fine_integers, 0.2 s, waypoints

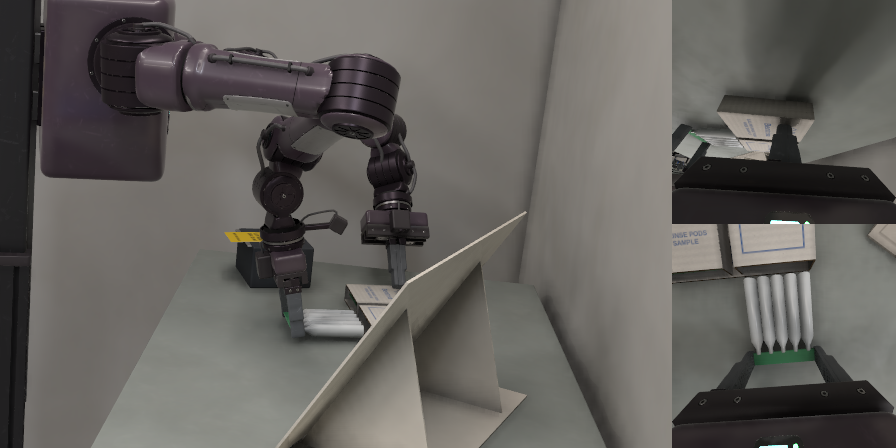R 341 -123 20, 20 -2 -98, -6 -100 1, 83. L 552 -2 45, -3 -63 -78, 100 -5 0, 0. Base. Camera -77 -1720 617, 27 93 -26, 96 -26 10
34149,-12282,1965,31091,-981,3153,8318,55235,-164,4498,18849,17860,-6607,0,0,0,0

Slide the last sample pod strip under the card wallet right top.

35146,-12242,2005,31170,-1136,3251,6987,55110,-33,3795,18956,17955,-6547,0,0,-19,-4
